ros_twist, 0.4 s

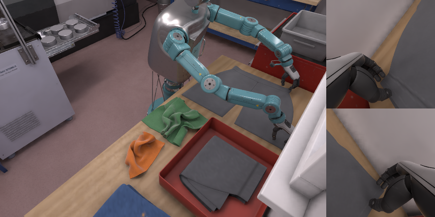R 756 -373 33, 5 -9 -100, 100 -1 5, 37, tips 15 21 124, 21 73 125, 4 73 125. L 741 72 36, 7 7 -99, -93 37 -4, 30, tips 15 -24 125, 21 -70 126, 4 -70 126. Base. Camera 507 -1137 867, -31 60 -74, 88 47 0

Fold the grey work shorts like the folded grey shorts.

right_twist: {linear: {x: -0.002, y: -0.001, z: -0.014}, angular: {x: 0.10, y: 0.05, z: -0.16}}
right_gripper: {position: 0.049}
right_thumb: {thumb_x: 0.001, thumb_y: -0.012, thumb_z: 0.000}
right_index: {index_x: 0.000, index_y: 0.014, index_z: 0.000}
right_middle: {middle_x: 0.000, middle_y: 0.014, middle_z: 0.000}
left_twist: {linear: {x: 0.000, y: 0.002, z: -0.012}, angular: {x: -0.08, y: 0.10, z: 0.17}}
left_gripper: {position: 0.039}
left_thumb: {thumb_x: 0.000, thumb_y: 0.009, thumb_z: 0.000}
left_index: {index_x: 0.000, index_y: -0.011, index_z: 0.000}
left_middle: {middle_x: 0.000, middle_y: -0.011, middle_z: 0.000}
cmd_vel: {linear: {x: 0.000, y: 0.000}, angular: {z: 0.000}}
